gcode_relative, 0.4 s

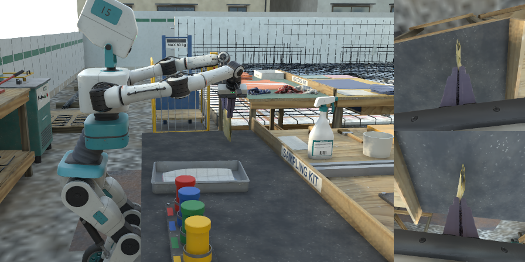R 618 -8 143, 2 47 -88, -100 5 0, 2. L 629 190 142, -1 -22 -98, 100 -5 0, 2. Base. Camera 233 -1950 558, 11 96 -24, 99 -12 0

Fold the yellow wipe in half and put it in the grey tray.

T1 G91 G1 X-22.1 Y-1.9 Z22.3 A-0.3 B0.0 C-0.9 S0.0
T2 G91 G1 X-18.9 Y-2.0 Z23.8 A0.5 B0.1 C-0.8 S0.0
